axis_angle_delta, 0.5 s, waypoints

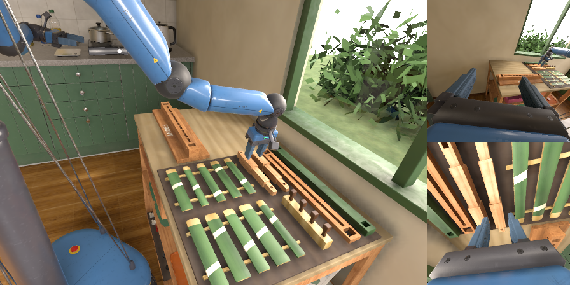R 445 -556 92, 17 19 -97, -77 64 0, 40. L 527 419 347, 54 -83 -14, -84 -55 0, 94. Base. Camera -319 -737 589, 78 35 -52, 45 -89 7

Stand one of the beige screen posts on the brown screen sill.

right position: 0.2 -0.4 -5.2
left position: 0.0 -0.1 0.0
base: 0.0 0.0 0.0
